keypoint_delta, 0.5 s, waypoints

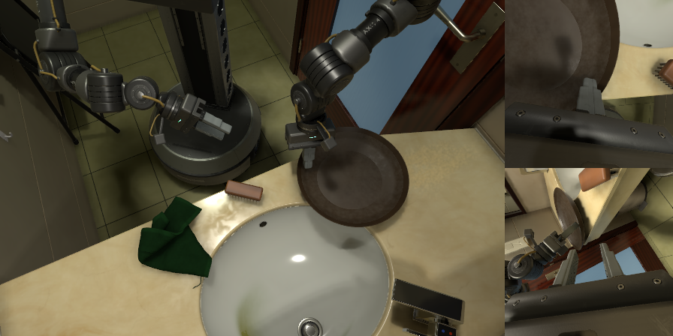R -84 749 438, 85 47 -23, -46 88 12, 38. L 133 810 380, 5 94 -34, -99 0 -15, 0. Camera 1656, -1 91 41, 100 1 0

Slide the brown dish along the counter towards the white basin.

R501500500499501499499500499 L475501506500501501500501501
